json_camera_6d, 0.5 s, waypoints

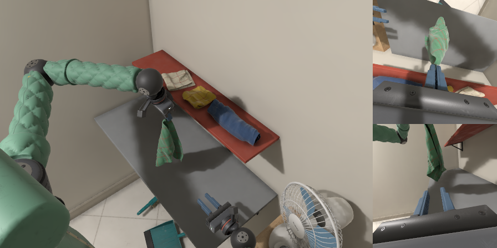R 68 294 1118, -62 -54 57, 78 -45 43, 28. L -69 -28 1099, 24 52 82, -62 -57 54, 2. Base. Camera 1164, 0 -69 -72
{"right": {"position": [0.068, 0.294, 1.118], "rotation": [-0.025, -0.711, -0.703, 0.782, -0.451, 0.429], "gripper": 0.028}, "left": {"position": [-0.069, -0.028, 1.099], "rotation": [-0.750, 0.635, -0.186, -0.617, -0.571, 0.542], "gripper": 0.002}, "base": [0.000, 0.000, 0.000]}

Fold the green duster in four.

{"right": {"position": [0.069, 0.294, 1.118], "rotation": [-0.028, -0.713, -0.701, 0.783, -0.451, 0.428], "gripper": 0.028}, "left": {"position": [-0.054, -0.036, 1.105], "rotation": [-0.643, 0.762, 0.076, -0.612, -0.571, 0.547], "gripper": 0.003}, "base": [0.000, 0.000, 0.000]}
